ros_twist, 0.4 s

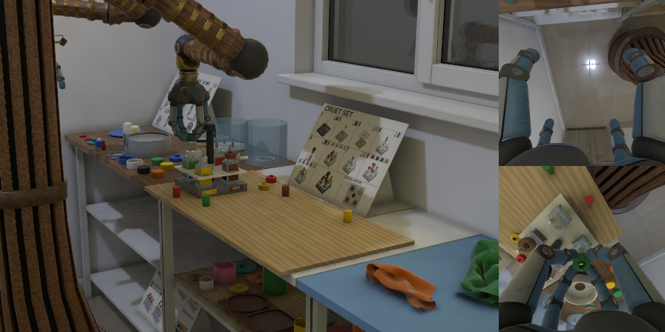R 454 88 186, 0 0 -100, -13 99 0, 29, tips 0 -24 178, 24 -1 178, 0 25 178, -25 0 177. L 111 655 309, 0 0 -100, 66 -75 0, 195, tips 0 110 179, 110 0 179, 0 -110 179, -110 0 179. Base. Camera -548 -2062 698, 48 84 -25, 87 -49 0

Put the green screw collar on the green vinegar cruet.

right_twist: {linear: {x: -0.002, y: -0.001, z: -0.010}, angular: {x: 0.00, y: 0.00, z: 0.00}}
right_gripper: {position: 0.014}
right_thumb: {thumb_x: 0.000, thumb_y: 0.000, thumb_z: 0.000}
right_index: {index_x: 0.000, index_y: 0.000, index_z: 0.000}
right_middle: {middle_x: 0.000, middle_y: 0.000, middle_z: 0.000}
right_ring: {ring_x: 0.000, ring_y: 0.000, ring_z: 0.000}
left_twist: {linear: {x: 0.000, y: 0.000, z: 0.000}, angular: {x: 0.00, y: 0.00, z: 0.00}}
left_gripper: {position: 0.195}
left_thumb: {thumb_x: 0.000, thumb_y: 0.000, thumb_z: 0.000}
left_index: {index_x: 0.000, index_y: 0.000, index_z: 0.000}
left_middle: {middle_x: 0.000, middle_y: 0.000, middle_z: 0.000}
left_ring: {ring_x: 0.000, ring_y: 0.000, ring_z: 0.000}
cmd_vel: {linear: {x: 0.000, y: 0.000}, angular: {z: 0.000}}
